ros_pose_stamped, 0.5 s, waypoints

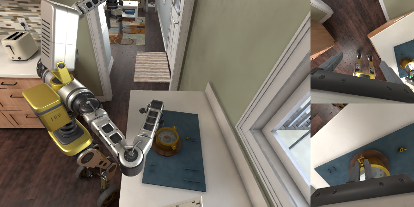R 279 -403 97, 0 0 -100, 91 41 0, 13. L 487 154 465, 0 0 -100, 0 -100 0, 110. Base. Camera -151 -737 846, 56 45 -69, 67 -74 6
right_pose: {position: {x: 0.2791, y: -0.4030, z: 0.0973}, orientation: {x: 0.545, y: 0.839, z: 0.000, w: 0.001}}
right_gripper: {position: 0.0132}
left_pose: {position: {x: 0.4868, y: 0.1541, z: 0.4651}, orientation: {x: 1.000, y: 0.000, z: 0.001, w: 0.000}}
left_gripper: {position: 0.1100}
base: {forward: 0.0000, left: 0.0000, turn_left: 0.000}

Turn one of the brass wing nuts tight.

right_pose: {position: {x: 0.2791, y: -0.4030, z: 0.0974}, orientation: {x: 0.889, y: 0.458, z: -0.001, w: 0.000}}
right_gripper: {position: 0.0072}
